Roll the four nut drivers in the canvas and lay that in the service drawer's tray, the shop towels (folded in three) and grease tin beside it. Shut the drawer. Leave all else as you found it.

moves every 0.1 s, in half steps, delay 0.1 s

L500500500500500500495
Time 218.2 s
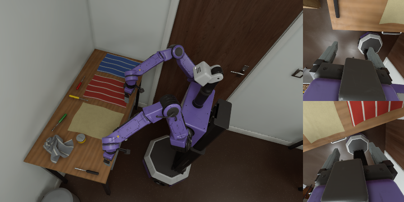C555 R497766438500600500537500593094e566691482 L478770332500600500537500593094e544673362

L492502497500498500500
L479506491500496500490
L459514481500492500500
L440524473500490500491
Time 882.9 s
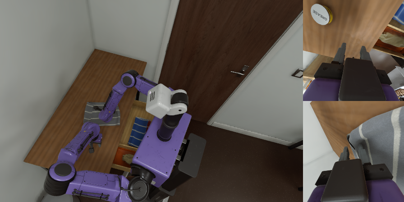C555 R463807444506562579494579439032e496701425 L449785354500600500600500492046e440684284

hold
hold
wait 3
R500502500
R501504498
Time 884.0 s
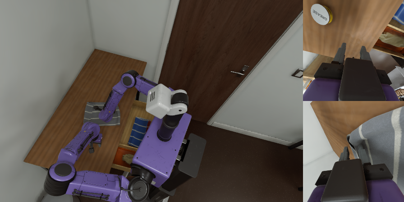C555 R463807444507561579495579439031e496702425 L449785354500600500600500492046e440684285

R523502493500506500500
R531502489500510500500
R538502487500512500500
R542502485500514500500
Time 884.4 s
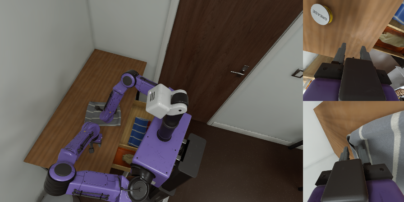C555 R467807443511561578492579439031e496702425 L449785354500600500600500492046e440684285

R542502485500514500500
R544502483499514502500
R542502485499514502500
R540502485500512500500
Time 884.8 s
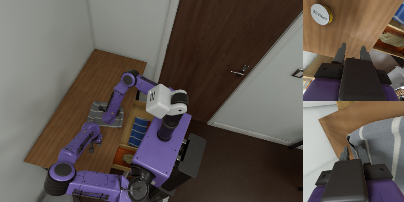C555 R474807440517561577487579440031e496701426 L449785354500600500600500492046e440684285

R537502488500512500500
R535502487498512499500
R534502489498512499500
R533502487498510499500
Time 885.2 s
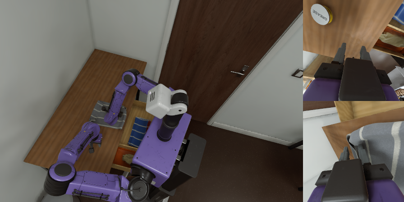C555 R481807438522561576482579441031e497701427 L449785354500600500600500492046e440684285

R533502487500510500500
R533502487500510500500
R531502489500510500500
R531502489500510500500
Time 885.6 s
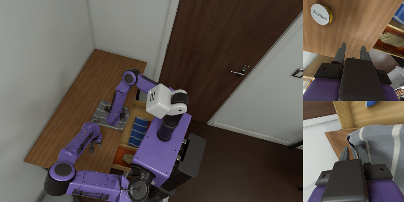C555 R486807435527561574479579442031e498701428 L449785354500600500600500492046e440684284

R530502491500510500500
R530502491500508500500
R527502491500508500500
R525502491500506500500
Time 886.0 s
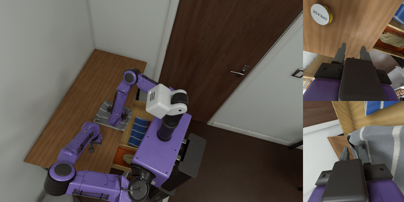C555 R492807434531561573476579444031e498701429 L449785354500600500600500492046e440684284

R518502494498506499500
R511502496
hold
R503502500
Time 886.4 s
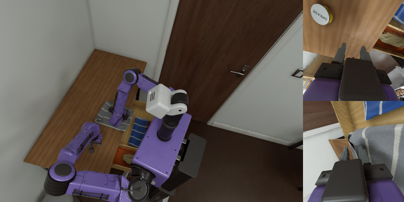C555 R494807433533561571474579444031e499701430 L449785354500600500600500492046e440684284

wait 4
R501500498499500502500
R498498496498500503504
R495490491495498503500
R490484487491498505507
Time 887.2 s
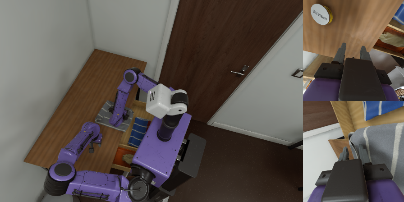C555 R494807432533562571474578444035e499701431 L449785354500600500600500492046e440684285

R487482485485496506500
R482480484483496509506
R481484485480496510500
R477490487477496510506
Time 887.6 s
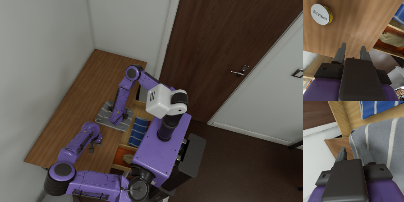C555 R492803429528570566472572436047e502697433 L449785354500600500600500492046e440684284

R471496488474496510500
R465498490470496512508
R459500491467496513500
R454502494463496514506
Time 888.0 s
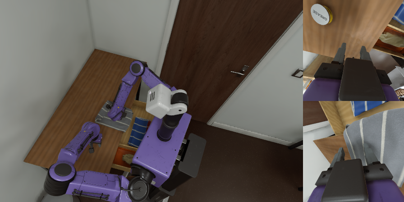C555 R486803427522582554469558424061e507694440 L449785354500600500600500492046e440684284

R451502495462494516500
R450502496460494515506
R450500496463494514500
R450502496465496513503
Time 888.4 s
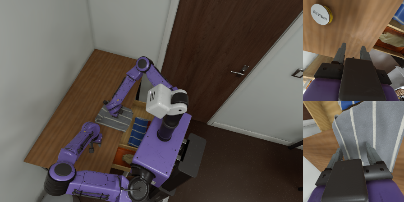C555 R477803426512594533468535412073e516695448 L449785354500600500600500492046e440684284

R454502497469496511500
R460506496471496511500
R461512498474496510500
R466520498474496510504
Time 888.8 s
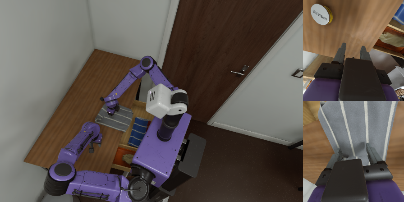C555 R469804425505599515468515406076e522698453 L449785354500600500600500492046e440684284

R468526498478494508500
R477528500482496506500
R487526497489498504500
R494522498
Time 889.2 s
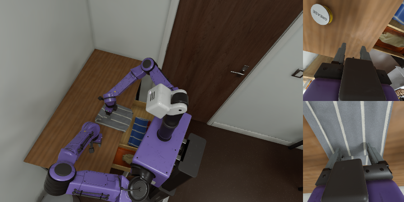C555 R464808425500600502471502404080e524704455 L449785354500600500600500492046e440684284

R498516499
R500512500
R500508500
R500506500
